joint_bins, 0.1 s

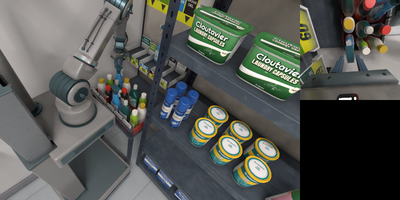R joints -6 47 25 103 -26 34 -41, 526 232 279, 0 8 -100, -100 5 0, 38. Torso joints 598. Base. Camera -126 -469 1000, 58 34 -75, 63 -77 14

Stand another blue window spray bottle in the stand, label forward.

127 131 126 128 127 125 129 87 128 128 128 128
